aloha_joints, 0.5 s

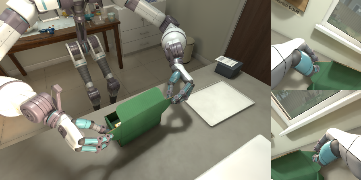R joints 62 59 -47 103 55 -24 80, 810 -245 946, 29 81 -51, 94 -33 1, 0, tips 21 48 152, 30 67 154, 6 65 155. L joints 68 44 -52 103 38 -33 93, 825 63 947, 23 -83 -50, -96 -27 0, 0, tips 21 -47 152, 30 -66 154, 6 -65 154. Torso joints 455. Base. Camera 1101 -300 1420, -61 39 -69, 58 82 -5
[1.186, 0.764, -0.910, 1.797, 0.655, -0.578, 1.630, 0.00, 0.021, -0.047, 0.152, 0.030, -0.066, 0.154, 0.006, -0.065, 0.154, 1.083, 1.037, -0.812, 1.793, 0.967, -0.422, 1.404, 0.00, 0.021, 0.048, 0.152, 0.030, 0.067, 0.154, 0.006, 0.065, 0.155, 0.455, 0.000, 0.000, 0.000]

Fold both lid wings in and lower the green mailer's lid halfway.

[0.986, 0.607, -0.738, 1.982, 0.122, -0.969, 1.988, 0.00, 0.023, -0.060, 0.148, 0.029, -0.057, 0.150, 0.006, -0.060, 0.151, 0.796, 0.844, -0.487, 2.018, 0.298, -0.825, 1.902, 0.00, 0.023, 0.063, 0.147, 0.030, 0.059, 0.150, 0.007, 0.059, 0.152, 0.455, 0.000, 0.000, 0.000]
